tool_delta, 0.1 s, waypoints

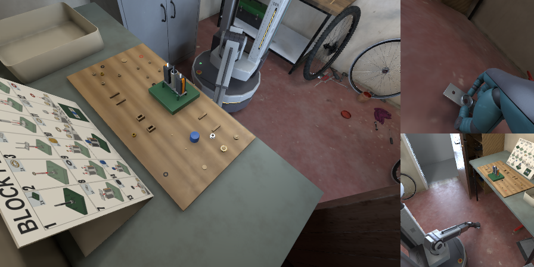R 167 1308 626, -2 100 -5, -46 -5 -89, 6, tips 18 28 105, 18 65 105, 7 32 70, -8 28 64, -17 31 56. Base. Camera 1325, 9 86 50, 99 -11 0

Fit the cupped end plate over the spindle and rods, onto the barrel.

R469513468501500499494t500505496i501494497m500500501r500500498l500500501 B500500500
